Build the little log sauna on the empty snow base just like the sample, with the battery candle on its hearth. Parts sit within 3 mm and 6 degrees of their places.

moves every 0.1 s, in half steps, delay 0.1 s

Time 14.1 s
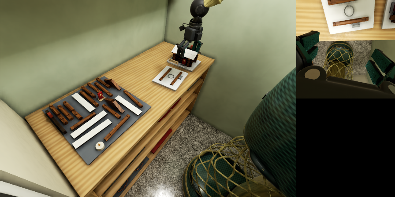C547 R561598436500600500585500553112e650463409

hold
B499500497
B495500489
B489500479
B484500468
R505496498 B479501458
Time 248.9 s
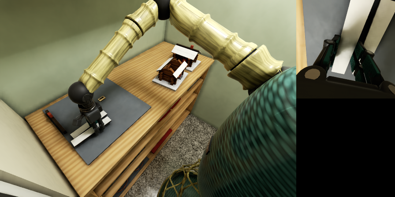C547 R440646340500600499428501570035e517531414

R557458568493498492500e578488563
R568472578493496492500e588500570
R569476581493496492500e591504568
R570480582491496491500e593508564
R570482582491496491500e594508558
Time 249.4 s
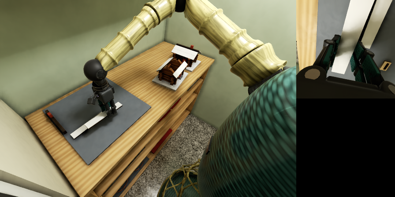C547 R457634360506600493426509567035e544529433

R569482583493496492500e596510554
R569482583493496492500e595512547
R569482583492496489500e595512543
R570482582492496489500e593514537
R570480582494496490500e595514534
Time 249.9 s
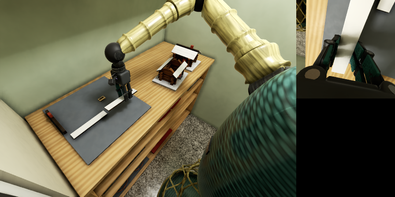C547 R474630380512598486425518564035e565531444

R569480583493496492500e594516528
R569482583493498492500e589520524
R569482583494498490500e585520519
R569482583494496490500e585516515
R570480582494496490500e582518511
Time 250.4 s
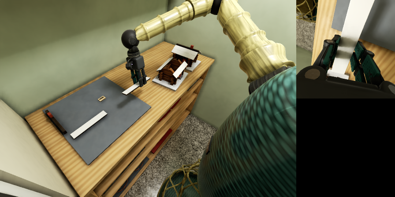C547 R492624403519596480425528560035e591536451

R570480582494496490500e579522509
R569482583494496490500e573522506
R568482582494496490500e568520504
R568480582494496490500e563520501
R569480583494496490500e559520499
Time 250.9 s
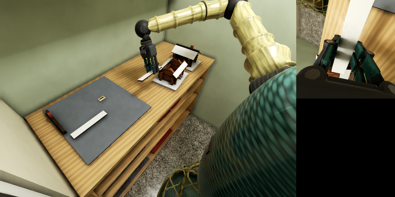C547 R513619427527592473426538555035e617543453

R570480582494496490500e557522498
R568480582494496490500e551520497
R568482582494496490500e542520497
R564484576494496490500e538518497
R559488569496496491500e529514497
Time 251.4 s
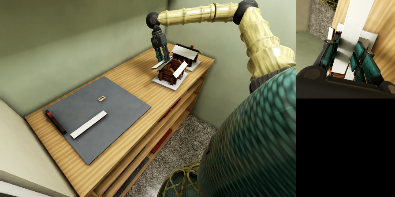C547 R530614448534589468427546550035e629548453

R550498560497496492500e522514498
R542506549497496492500
R530518538
R522528527500498496500
R513532514499500497500
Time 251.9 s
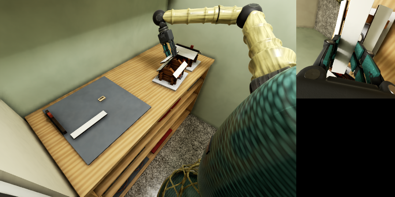C547 R543614463540585466428552546035e636552452

R504530505
R500518500
hold
hold
hold
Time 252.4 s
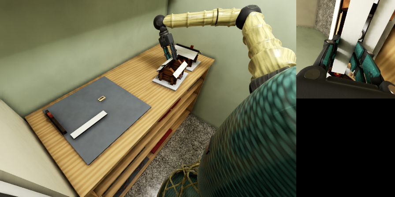C547 R545621465541584466429553546035e636553452

R499498497
hold
R497496496
hold
hold
hold
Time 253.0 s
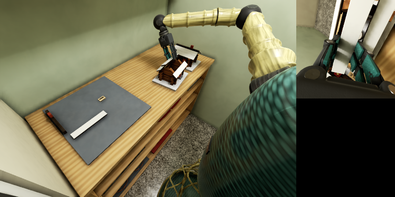C547 R544620464541584466429553546035e635553452

R504506493
R508512488
R509514491
R507512495
R504508500500498500500
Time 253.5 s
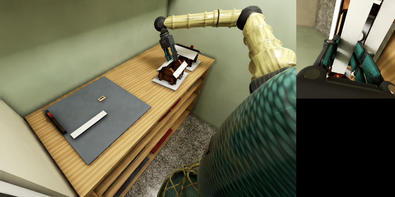C547 R546623463541584466429553546035e637554452

R504502502503498499500
R500500500506496497500
R499502497507494495500
R500502496505496496500
R500502496504498497500
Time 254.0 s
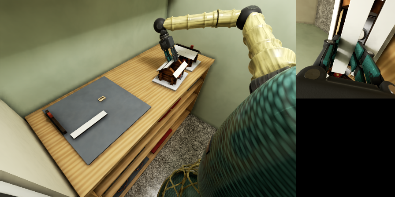C547 R546624463544585470429553546035e636554452

hold
hold
R499498497500500500514
R499498497500500500505
hold
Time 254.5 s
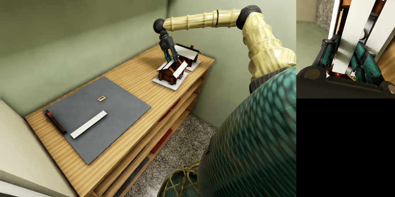C547 R547624463545585471429553546047e636554452

hold
hold
hold
hold
hold
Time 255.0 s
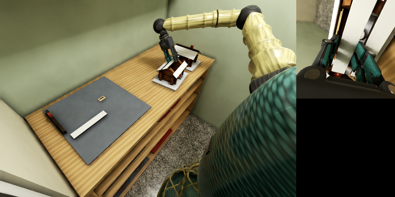C547 R547624463545585471429553546040e636554452

hold
R495488502
R491476504
R488460505
R488452498e490470497
R473462479501500503500e478448495
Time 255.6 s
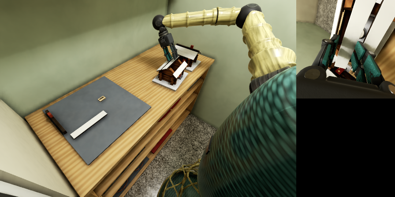C547 R545618464545585471429553546040e635552452

R455478456503502506504e469444495
R439496439505502507500e461456498
R430510427505502507500
R425518423505502507497
R424520425506504510500
